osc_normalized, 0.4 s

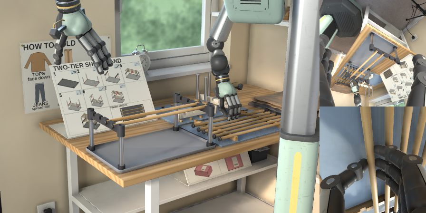R 170 -439 37, -29 23 -93, -73 57 37, 6, tips 0 -15 144, 23 9 146, 0 9 147, -23 9 146. L 460 361 405, -4 -26 -96, 99 -14 0, 126, tips 0 76 145, 23 -74 147, 0 -74 147, -23 -74 147. Base. Camera -114 1518 666, 28 -92 -29, -96 -29 1

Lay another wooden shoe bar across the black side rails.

[0.001, -0.002, 0.463, -0.022, -0.024, -0.011, 1.00, 0.000, 0.027, -0.023, 0.000, -0.017, -0.010, 0.000, -0.019, -0.010, 0.000, -0.017, -0.010, 0.000, 0.000, 0.000, 0.000, 0.000, 0.000, -1.00, 0.000, 0.000, 0.000, 0.000, 0.000, 0.000, 0.000, 0.000, 0.000, 0.000, 0.000, 0.000, 0.000, 0.000, 0.000]
